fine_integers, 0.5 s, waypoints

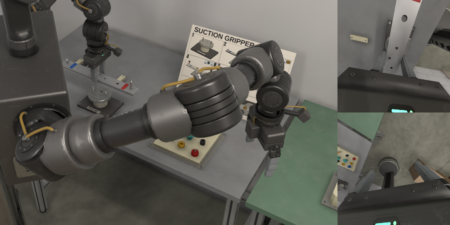R 574 -267 418, 0 0 -100, 0 -100 0, 110. L 279 500 135, 0 0 -100, -71 -70 0, 40. Base. Camera 104 -1017 1311, 22 71 -67, 96 -26 3
57372,-26718,41809,31408,-13,-17,11000,27910,49996,13535,29001,-12072,-57,3982,0,0,0

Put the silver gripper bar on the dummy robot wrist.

57368,-26761,41805,31417,-12,3,11000,27781,48338,11403,28947,-12107,-38,0,8,0,2
